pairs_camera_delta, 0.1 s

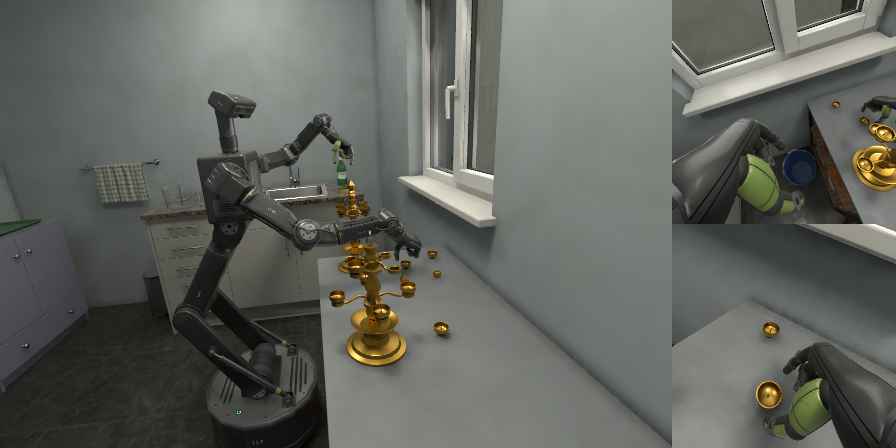R 281 128 1303, 0 81 58, 98 -12 17, 42, tips 15 8 124, 15 86 126, 7 44 74, -10 40 66, -21 39 60. L 34 -295 1556, -1 100 -10, -98 -3 -20, 41, tips 15 -8 124, 15 -85 126, 6 -44 74, -10 -40 66, -21 -39 59. Base. Camera 572, -8 -96 -28

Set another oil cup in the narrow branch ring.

R: position x=-1 y=+5 z=+6 grip=-5 thumb thumb_x=+0 thumb_y=+5 thumb_z=+0 index index_x=+0 index_y=-4 index_z=+0 middle middle_x=+0 middle_y=+0 middle_z=-1 ring ring_x=+0 ring_y=+0 ring_z=+0 little little_x=+0 little_y=+0 little_z=+0 | L: position x=+0 y=+0 z=+0 rotation rx=+0.1 ry=+0.0 rz=+0.0 grip=+1 thumb thumb_x=+0 thumb_y=+0 thumb_z=+0 index index_x=+0 index_y=-1 index_z=+0 middle middle_x=+0 middle_y=+0 middle_z=+0 little little_x=+0 little_y=+0 little_z=+0 | base forward=+0 left=+0 turn_left=+0.0
